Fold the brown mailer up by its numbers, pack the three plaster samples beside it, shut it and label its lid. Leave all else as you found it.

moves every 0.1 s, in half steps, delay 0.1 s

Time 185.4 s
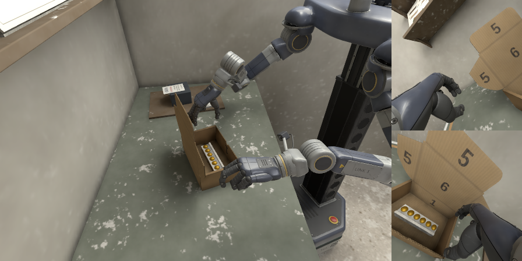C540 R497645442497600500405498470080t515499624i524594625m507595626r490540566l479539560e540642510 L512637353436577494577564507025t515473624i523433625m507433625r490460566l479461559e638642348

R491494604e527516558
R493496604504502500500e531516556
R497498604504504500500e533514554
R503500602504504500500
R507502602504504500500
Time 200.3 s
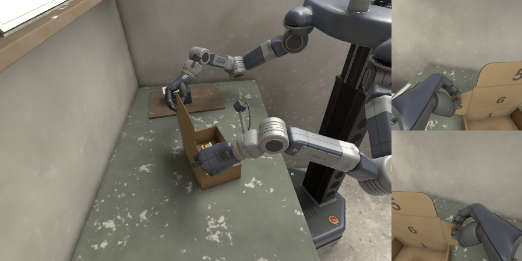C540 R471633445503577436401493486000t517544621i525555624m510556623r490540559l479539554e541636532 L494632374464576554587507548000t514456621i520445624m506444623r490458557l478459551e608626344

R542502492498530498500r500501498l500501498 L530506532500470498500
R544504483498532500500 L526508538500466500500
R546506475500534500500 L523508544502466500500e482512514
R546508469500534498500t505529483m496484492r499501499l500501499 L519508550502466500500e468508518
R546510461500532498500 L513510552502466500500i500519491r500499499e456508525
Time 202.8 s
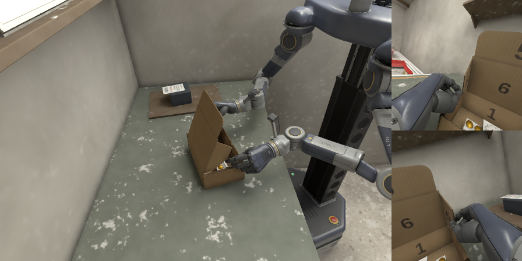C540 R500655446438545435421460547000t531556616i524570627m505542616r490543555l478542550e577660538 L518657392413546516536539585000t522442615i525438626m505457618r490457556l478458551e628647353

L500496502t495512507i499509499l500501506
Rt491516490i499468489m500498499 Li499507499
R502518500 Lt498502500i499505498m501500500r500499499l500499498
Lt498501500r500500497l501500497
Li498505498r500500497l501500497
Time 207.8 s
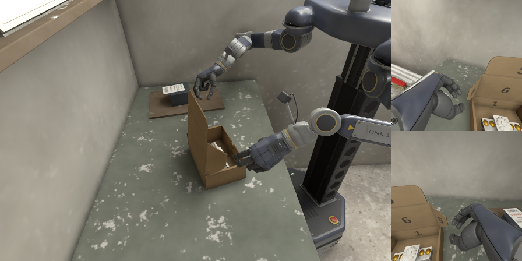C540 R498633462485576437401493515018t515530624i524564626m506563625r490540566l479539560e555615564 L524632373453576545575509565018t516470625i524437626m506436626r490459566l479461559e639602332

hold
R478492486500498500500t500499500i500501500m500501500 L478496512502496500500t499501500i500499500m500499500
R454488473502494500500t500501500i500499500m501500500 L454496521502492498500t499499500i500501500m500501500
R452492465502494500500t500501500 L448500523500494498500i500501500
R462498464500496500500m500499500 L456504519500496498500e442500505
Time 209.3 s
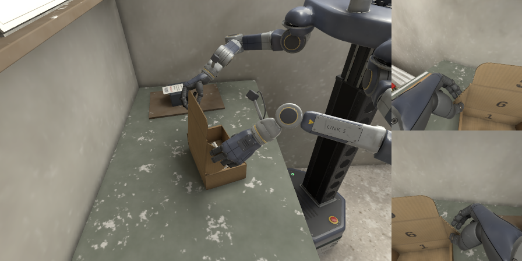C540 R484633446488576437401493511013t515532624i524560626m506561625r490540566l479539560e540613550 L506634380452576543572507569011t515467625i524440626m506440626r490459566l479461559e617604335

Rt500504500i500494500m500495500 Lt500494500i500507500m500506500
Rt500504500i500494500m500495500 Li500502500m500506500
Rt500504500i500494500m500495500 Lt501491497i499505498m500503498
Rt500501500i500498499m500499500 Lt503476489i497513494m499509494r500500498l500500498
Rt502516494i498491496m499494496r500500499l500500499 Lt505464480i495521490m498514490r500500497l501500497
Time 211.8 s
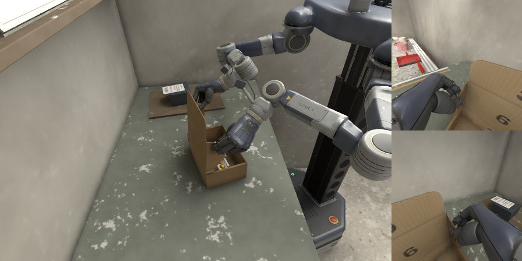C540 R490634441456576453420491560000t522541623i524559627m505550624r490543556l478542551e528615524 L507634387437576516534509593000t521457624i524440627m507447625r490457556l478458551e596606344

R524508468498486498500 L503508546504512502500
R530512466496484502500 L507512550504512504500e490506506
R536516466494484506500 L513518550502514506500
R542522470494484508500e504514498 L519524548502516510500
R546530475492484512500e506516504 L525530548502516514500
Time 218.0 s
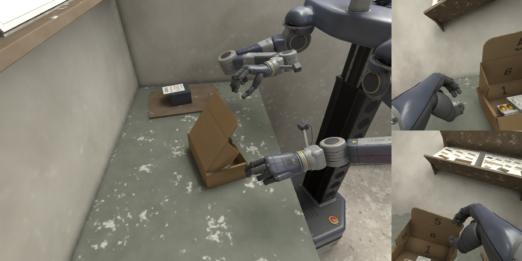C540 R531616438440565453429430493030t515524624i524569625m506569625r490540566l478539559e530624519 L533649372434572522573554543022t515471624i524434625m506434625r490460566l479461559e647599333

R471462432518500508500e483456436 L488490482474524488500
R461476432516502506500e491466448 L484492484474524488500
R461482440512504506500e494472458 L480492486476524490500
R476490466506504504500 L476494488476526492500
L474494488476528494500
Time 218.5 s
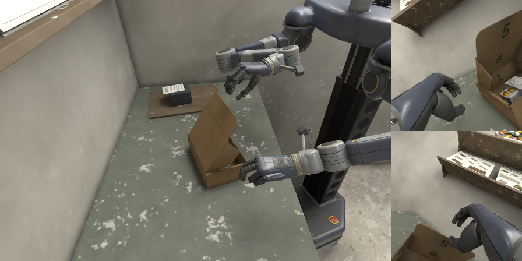C540 R523605419436569466434428479030t515524624i524569625m506569625r490540566l478539559e526612501 L528648366448584516585551508024t515473625i524434625m506434625r490460566l478461560e642584333

R502500502 L472494492478528496500
R502500504 L470496496478530498500
L464498498480532500500
L458500498484532502500
L454502503486532502500
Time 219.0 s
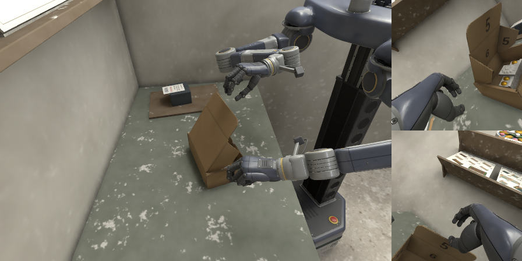C540 R522605418436569466434428480030t515524624i524569625m506569625r490540566l478539559e526611500 L519647364454588513584548474024t515473625i524434625m506434625r490460566l478461560e637591332

L454504505486532504500
L454502509486534506500
L454502511486534506500
L452504515486534506500
L452506519486534506500
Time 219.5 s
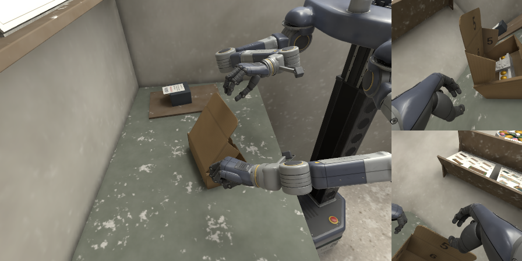C540 R522605418436569466434428480030t515524624i524569625m506569625r490540566l478539559e526611500 L506648365455588516568545443024t515473625i524434625m506434625r490460566l478461560e623607334

L452510527486532506500
L452512537486532506500
L453518555486534506500
L455524571486534506500
L455528583486532506500
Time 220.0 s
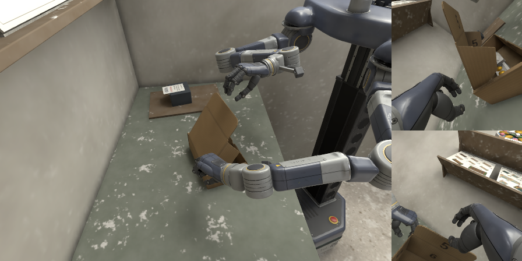C540 R522605418436569466434428480030t515524624i524569625m506569625r490540566l478539559e526611500 L493652373455587519546541421024t515473625i524434625m506434625r490460566l478461560e602612341

L457530587486532506500
L461532588486528504500
L467532582490524504500
L481530568494514502500
L493524552498504500500
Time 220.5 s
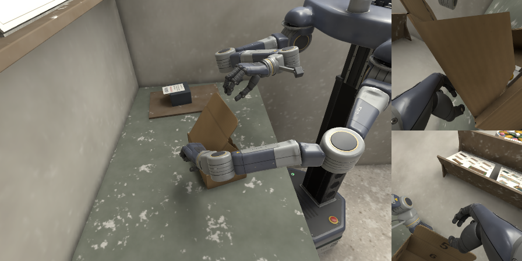C540 R522605419436569466434428480030t515524624i524569625m506569625r490540566l478539559e526611500 L481661397457588521518532407024t515473625i524434625m506434625r490460566l478461560e582614356

L500514528500500498500
hold
hold
hold
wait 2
L504496502
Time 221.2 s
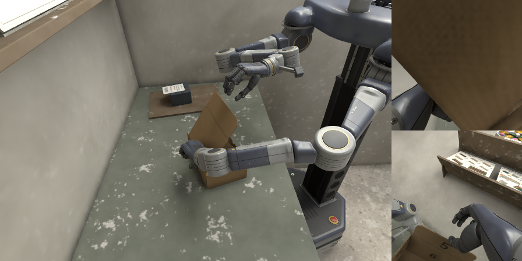C540 R522605419436569466434428480030t515524624i524569625m506569625r490540566l478539559e526611500 L480664402458588521518531407024t515473625i524434625m506434625r490460566l478461560e579615360

hold
hold
hold
R498522492
R494546484t500504500i500496500m500496500
R488554484t500506499i499497499m500498499
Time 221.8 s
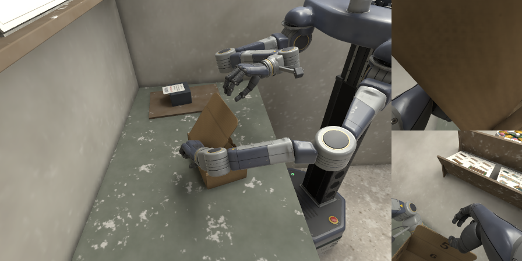C540 R522607418436569466434428480030t515524624i524569625m506569625r490540566l478539559e526612500 L481664402458588521518531407024t515473625i524434625m506434625r490460566l478461560e579615360

R486550488t501518495i499491497m500492497r500501498l501500499e504520516 L504498500
R484546492t500504499i500498500m500498500r500501500l501500500 L508498504
R486544496t501511497i499494499m500494499r500500498l500500499 L514498506
R508550504496500512500t500495502i500503501m500502501r500500501l500500501 L516498508
R530556512492500526500t500501500i500501500m501500500r500499500l500500501e510526506 L516498508
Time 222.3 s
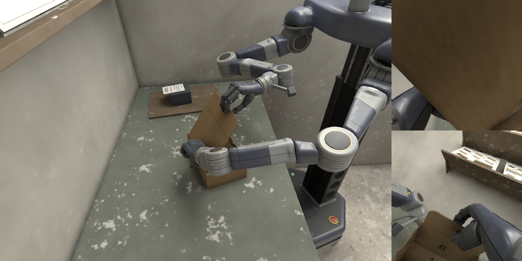C540 R518621415436569466434428480012t516536622i523563625m506563624r490541565l479539559e528619503 L482664403458588521518531407024t515473625i524434625m506434625r490460566l478461560e580615358

R538556514490500532500t500496501m500502500r500500501e508524500
R528556510490500530500t499493501i500503500m500504501 L506500502
R514550506492498524500t499485502i500509501m500509501r500500501e514534504
R504544502494498518500t499490502i500505501m500505501e518540512 Li501500500
R496540500496500514500t500487501i500511501m500510501r500499502e518538514
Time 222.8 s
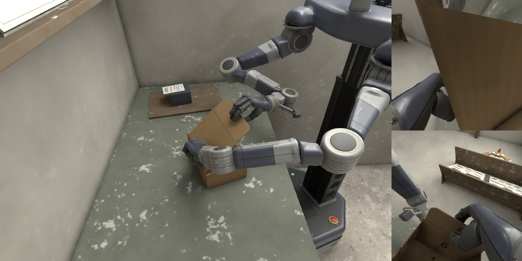C540 R526633417420546461456412486024t515529624i523567625m506568625r490541565l479539559e531627503 L484664403457588521519531407024t515473625i523434625m506434625r490460566l478461560e582615357

R492538498496500512500t500496500i500503500m500503500e516530512 Li502500500
R486530496496500508500t500490500i500509500m500510500e512522514
R480520496t500498500i500501500m500501500e508516516
R478514494t500491500i500509500m500509500e502506516
R480510496498498500500t500497500i500502500m500502500 Li502499500
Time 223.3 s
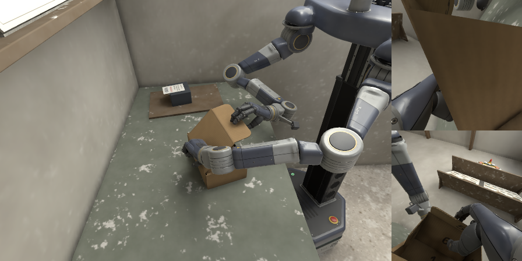C540 R526639417416536460465407489048t515516625i523578626m506579625r490540566l479539560e535634504 L483663403458588521520531407024t515473625i523434625m506434625r490460566l478461560e582615357

R482508496t500490500i500510500m500510500
R482510496t500497500i500504500m500504500r500500501
R482518496498500506500t500490500i500512499m500512499
R486520496498500510500t501496499i500503499m500506499e508512506
R494492500502500496500t501498500
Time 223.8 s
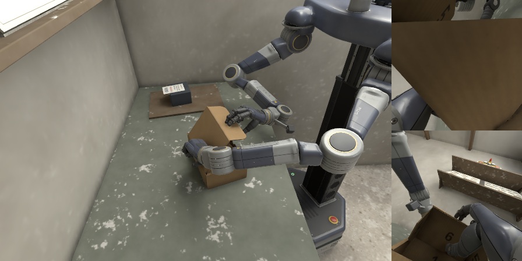C540 R522642416415533459468406490068t514507625i524590626m507590625r490540566l479539560e535635506 L483663403458588521519532407024t515473625i524434625m506434625r490460566l478461560e582615357

R504456504506500478500i500497500m500497500
R510436508508500472500m500496501
R514432514510498476500t500504500i500494501m500496501 Li501500501
R520430526510494488500t500510499i500494500m500489500e482472518
R522428538510490500500t500510500i500491500m500488500r500500499e480462528
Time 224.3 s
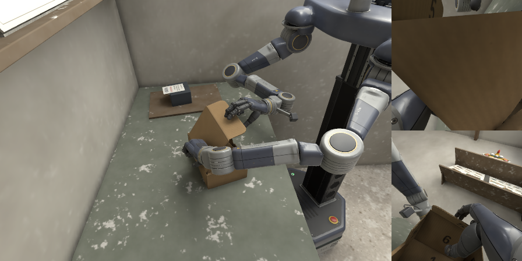C540 R524632417421548461454412485069t515505625i523588625m506590625r490540567l479539560e535634508 L483664403458588521519532407025t515473625i524433625m506434625r490460566l478461560e582615357

R510424534508492504500t500504500i500495500m500492500e480460528
R494424520504494502500t500509499i500494499m500496499r500501498l500500499e484462522
R468440500502496502500t499501500i500497500m500497500r500501500l501500500e488468522
R450464489t500503500i500498500e492474520
R464484490t501517497i499490499m500490498r500500499l500500499 Li500501499
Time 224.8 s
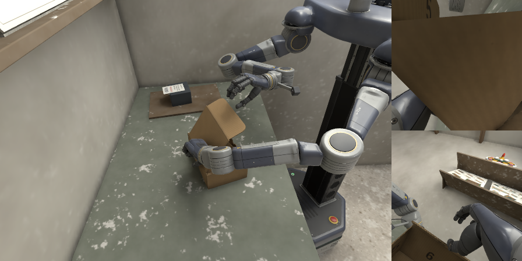C540 R523614423424550459456413476046t515518624i523578625m506578625r490540565l479539559e530624514 L484663403458588521519532407024t515473625i524433626m506434625r490460566l478461560e582615357

R488494496t500501500i500498500m500499500r500499500l499500500
hold
Rt499491501r500500501l500500501
hold
hold
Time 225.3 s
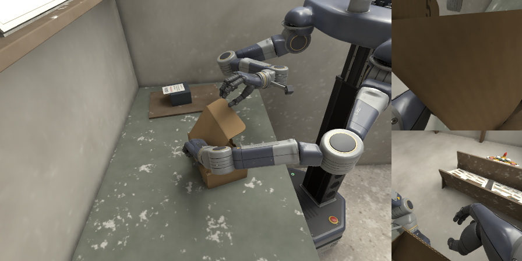C540 R518612421424550459456413476042t515519624i523575625m506576625r490540566l478539559e529623516 L484664403458588521519531407024t515473625i524434625m506434625r490460566l478461560e582615357

Li500499500
R504500502
hold
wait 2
R506528502500494500500
R512556506498490502500e516522540
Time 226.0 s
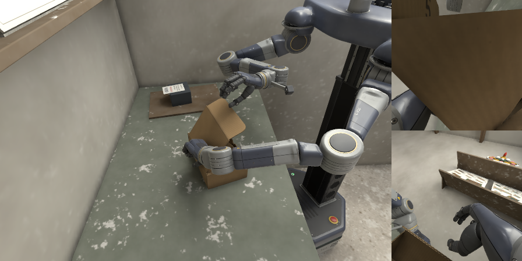C540 R518612421423550459456413476044t515517624i523576625m506576625r490540566l478539560e529623516 L484664403458588521519531407024t515473625i523434625m506434625r490460566l478461560e582615357

R528570514494490510500e520526540 Li501500501
R540572516490490516500e520528530
R538568514490492514500e516524520
R526562508494494508500t500498501
R508548502502496498500
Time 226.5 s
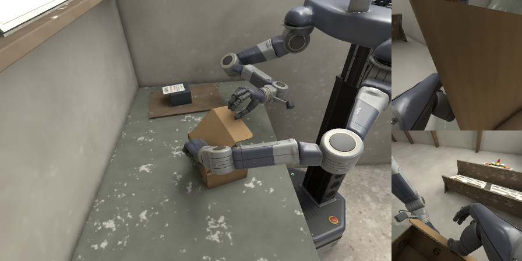C540 R525629424423540450467408478042t515519624i523576625m506576625r490540566l478539560e534630524 L484664404458588521519531407024t515473625i524434626m506434625r490460566l478461560e582615357

R492536496510498488500t500495501i500503500m500502500
R480526492514502480500t500494500
R474518490518504476500t500492500i500503500m500503500 Li501500499
R476512490520504472500t500490500i500504500m500504500e492490494
R478510492520504470500t499491500e490488492
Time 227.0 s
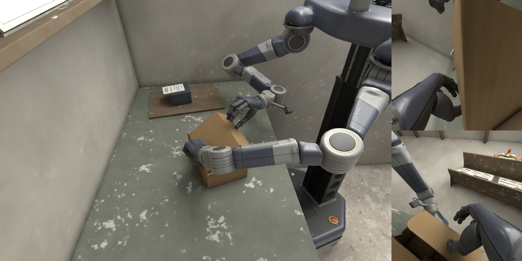C540 R524639423429553453456415470048t516516624i523579625m506578625r490540566l478539560e535631525 L484664404458588521519531407024t515473625i524434626m506434625r490460566l478461560e582615357

R480506494520504470500t498494500e488484488 Li500499500
R482504496520502470500t497497500e488480488
R482504498520502470500t496500500e488478488
R482504498518502472500t497503500i500496500m500497500e488478486
R484504498516502474500t497505500
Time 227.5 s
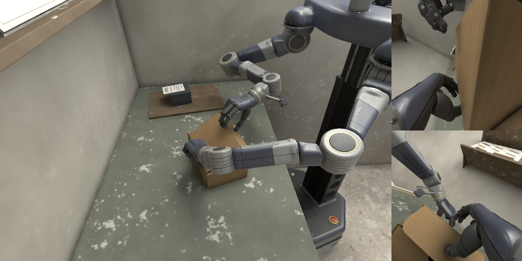C540 R519642422448579467433439458061t517506625i523582625m507581625r490540566l478539560e532627522 L484664403458588521519531407024t515473625i524434625m506434625r490460566l478461560e582615357

R484504498514502482500t498510500i500495500m500495500
R488508500502502500500t498503500i501500500m499500500
R490510504490502518500t498511500i500496500m500496500r500500499l501500499
R494510506484500526500t499524497i499490498m500490497r500500497l501500497
R496508504486500524500t501539492i498482497m500483495 Li501500501
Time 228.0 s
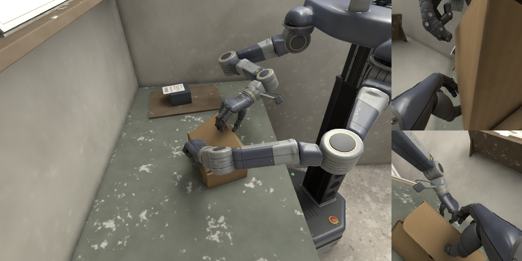C540 R517644421457586474426450455056t517507625i524577625m506578625r490540566l478539560e532626521 L484664403458588521519531407024t515473625i524433625m506434625r490460566l478461560e582615357

R496506502488500520500t502540488i498482495m499483494r500500497l500500497e508510512
R496506502492500516500t501526492i499484496m499489497r500500497
R498504502496500510500t499508498i500488498m500491499r500500497l501501498
Rt497497502i500493500m500496501r500500497l501501498
Rt497491503i500498501m500501502r500500497l500501498
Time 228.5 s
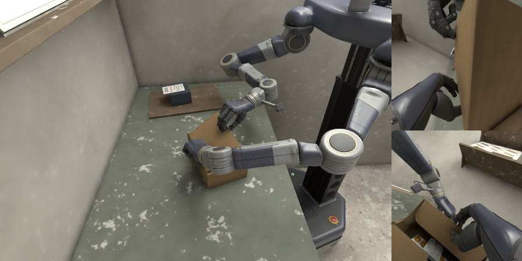C540 R515645421443574466437433461012t518536621i523564624m506562622r490540561l479540555e534629524 L484664403458588521519531407025t515473625i524433626m506434625r490460566l478461560e582615357

Rt497491502i500500501m500503502l500500498
Rt497493501r499501498l500501498 Li500501499
Rt498496501i500500499m500502501r499502500l500501500
Rm500502501l500500501
Rt499498500i500501500r500501502l500499502
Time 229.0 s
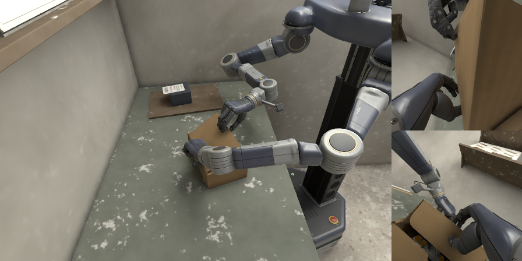C540 R516645422443574465437433461026t516523624i524564625m506564624r490541558l479541552e534629524 L484664404458588521519531407024t515473625i524434625m506434625r490460566l478461560e582615357

Rr500500503l500499503
R500508504496500506500r500500501l500500501
R508522508490500514500t500501500i500499499m500499499r500500498l500501499
R512528508490500518500t500499500i500501499m500502499r500500498
R510528506492500514500m500502500
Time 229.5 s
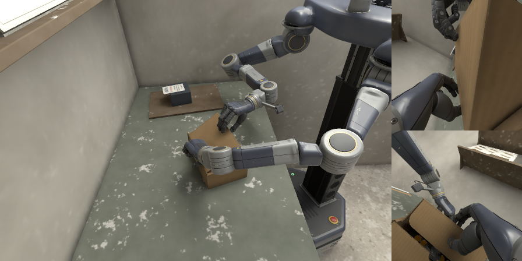C540 R516647422440571463440429463030t516521624i524567625m506565625r490541560l478541555e536631525 L484664404458588521519531407024t515473625i523434625m506434625r490460566l478461560e582615357

R508520504500500502500t499498500i500501500 Li501499501
R508512502510500484500t499497500i500501500m500502500
R508504502516500474500t499490500i500511500m500513500r500500502l500500501
R510502504520500470500t498489500i499514500m500516500e486482488 Li501500500
R512500506520500468500t499493500i499512500l501498503e484478484
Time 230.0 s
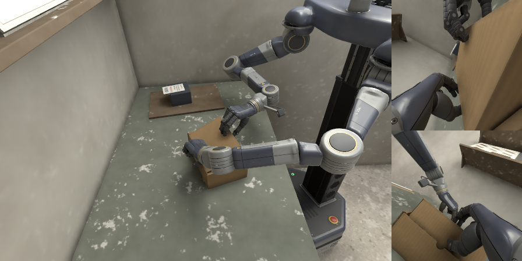C540 R519652423444575466436434461041t516516624i524572625m506572625r490541559l478541554e537633525 L484664404458588521519531407025t515473625i524433626m506434625r490460566l478461560e582615357

R514502506520500468500r500500502l501498503e484480484
R516512506518500470500m500502500e490486484 L502486492
R516528504516500474500r500500502l501499502 L500464478500498500500i500500499
R514540504514500480500i501499501r500500502l500500502 L512448458504490500500
R512544504510500484500m501498500r500500502l500500502 L537448438510482498500i499500500
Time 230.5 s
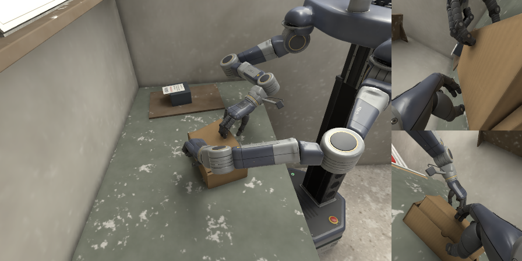C540 R522655425467592480421462452062t515509624i523586625m506586625r490541563l479539557e534629522 L483661401458588521519531407024t515473625i524434626m506434625r490460566l478461560e582613356

R508534502506500490500i501499501r500500502 L557452425514476496500
Ri500499500 L565458427514472494500
R504488502t500491501i500509500m500506501r500499501 L567466435516470492500
R506462504i500511499m500509500r500499501e488480494 L565478447518468492500
R494446520500502498500t500493500i500508499m500508500e486470510 L564488457518468494500
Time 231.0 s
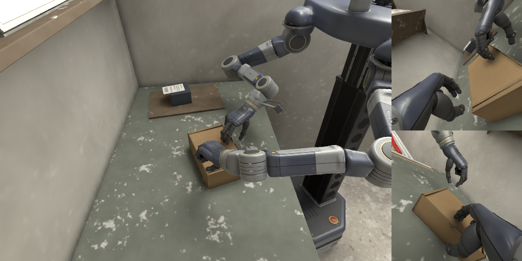C540 R524661426475596485418471450066t515507624i524587626m507587625r490541565l479539559e535631521 L498649383457588522541540418024t515473625i524433625m506434625r490460566l478461560e603610340

R477450544502504494500m500503500 L564494463518468494500
R457460566504506490500 L562496467518468492500
R443468579504506490500 L562496471516468492500
R437474585504508488500e523474580 L562498473516468492500
R437476587506508488500e525472574 L562500471518468492500
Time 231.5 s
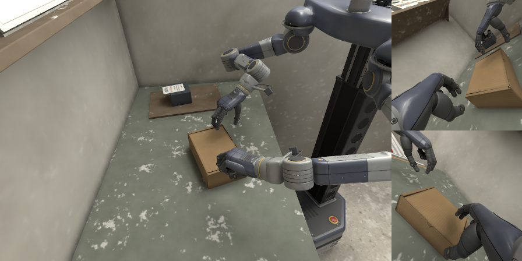C540 R516650438480597488415477453080t515500624i524595625m507595626r490540566l479539559e535625533 L514647373456587523566548442024t515473625i524434625m506434625r490460566l478461560e628609333

R437476587506508488500e529478568 L548500477514474494500
R437478585504508488500e529478558 L522500490
R437478585504508488500e527476550
R437478585506508488500e522476542
R437480587506508488500e518476532
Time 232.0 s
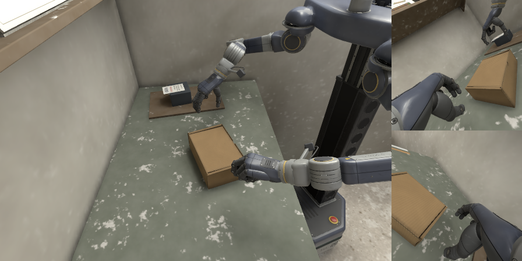C540 R499643462491599493410489458080t515500624i524595625m507595626r490540566l479539559e543618550 L524647368456587523577550460024t515473625i524434625m506434625r490460566l478461560e641606333

R437482587506508488500e516480528
R439484587504508488500e512480520
R439488587506508488500e506480514
R437492589506510488500e502478510 L502498500
R437494589506510488500 L502498500
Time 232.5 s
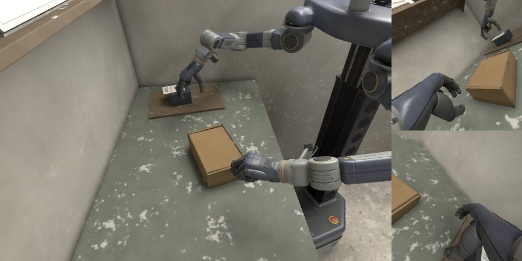C540 R482639485503600499406503465080t515500624i524595625m507595626r490540566l479539559e547612557 L524647368456587523577550460024t515473625i524434625m506434625r490460566l478461560e641606333

R439496587506508488500
R439496587506508488500
R439496587504508490500e480472486
R439496587506508490500
R439496589506508490500
